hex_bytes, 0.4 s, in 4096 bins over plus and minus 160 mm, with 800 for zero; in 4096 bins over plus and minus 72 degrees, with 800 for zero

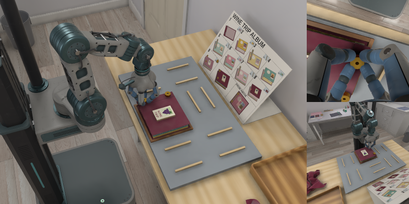R -46 1036 949, 0 100 0, 13 0 99, 18, tips 0 -18 156, 17 0 156, 0 19 157, -21 0 157. Base. Camera 1111, 0 74 67, 100 0 0

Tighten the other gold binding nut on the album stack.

80280380B8067FFD60FAA800800800800800800800800800800800800800800800
